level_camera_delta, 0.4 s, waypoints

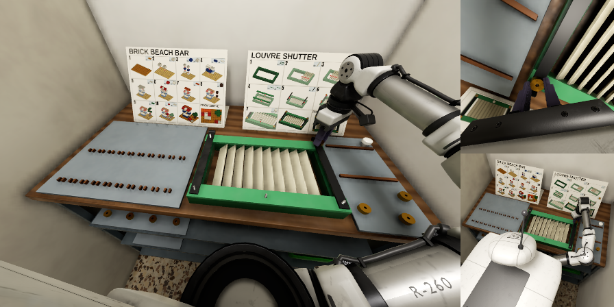R 308 352 405, 0 100 0, -83 0 -55, 25. Base. Camera 1241, 0 72 70, 100 0 0

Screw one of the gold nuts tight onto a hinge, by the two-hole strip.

R500500499500612500490 B500500500
